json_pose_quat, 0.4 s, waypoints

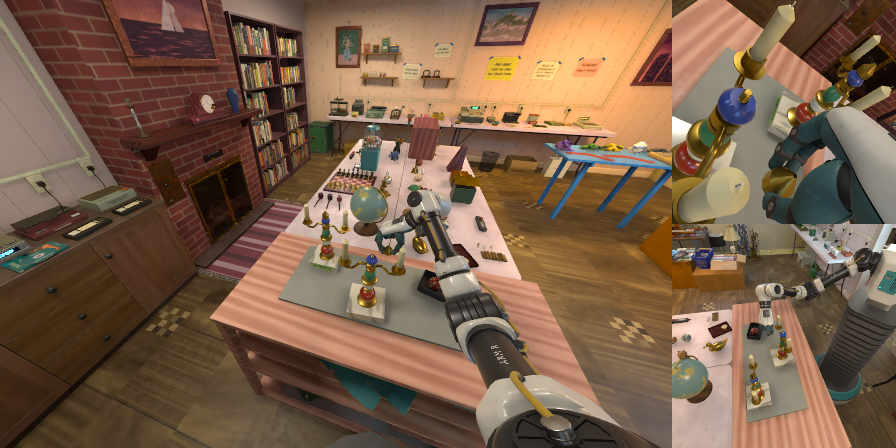R 543 -425 1030, 0 0 -100, 70 71 0, 20, tips 15 28 124, 24 62 125, 6 64 125, -10 42 56, -22 42 51. Base. Camera 75 -39 1556, 75 -31 -58, -38 -93 0
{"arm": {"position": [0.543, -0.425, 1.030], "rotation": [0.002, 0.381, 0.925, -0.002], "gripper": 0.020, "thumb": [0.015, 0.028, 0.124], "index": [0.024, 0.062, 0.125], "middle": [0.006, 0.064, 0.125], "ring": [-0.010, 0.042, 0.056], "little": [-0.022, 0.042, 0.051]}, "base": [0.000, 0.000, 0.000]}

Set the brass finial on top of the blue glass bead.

{"arm": {"position": [0.525, -0.358, 1.093], "rotation": [-0.002, 0.274, 0.962, 0.002], "gripper": 0.005, "thumb": [0.016, 0.045, 0.119], "index": [0.023, 0.055, 0.123], "middle": [0.006, 0.055, 0.122], "ring": [-0.011, 0.043, 0.056]}}
